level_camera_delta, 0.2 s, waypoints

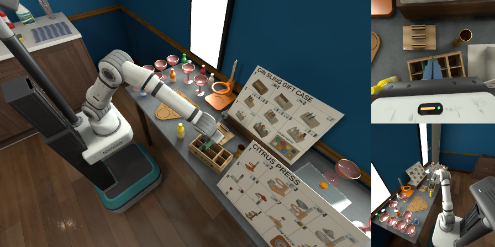R 146 720 474, 34 89 30, 66 0 -75, 2. Base. Camera 857, 0 79 62, 100 0 0

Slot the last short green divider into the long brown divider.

R497514496500492499498 B500500500
